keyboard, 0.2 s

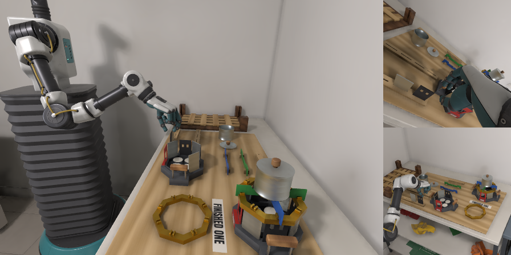R -83 269 719, 11 99 -1, 99 -11 -11, 22, tips 15 28 125, 23 65 125, 7 66 126, -10 40 66, -21 39 59. Base. Camera 391, 0 35 94, 100 -1 0

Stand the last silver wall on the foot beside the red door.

> d2 w44 q1 x1
